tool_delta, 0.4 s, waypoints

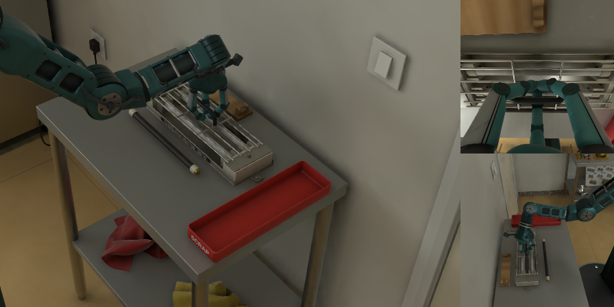R -13 1167 1406, 1 100 2, 16 2 -99, 5, tips 0 -9 149, 8 5 150, -12 7 152. Base. Camera 1228, 2 68 73, 100 -4 0

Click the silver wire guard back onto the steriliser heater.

R499500487498498500510t500518489i476487483m529484479 B500500500
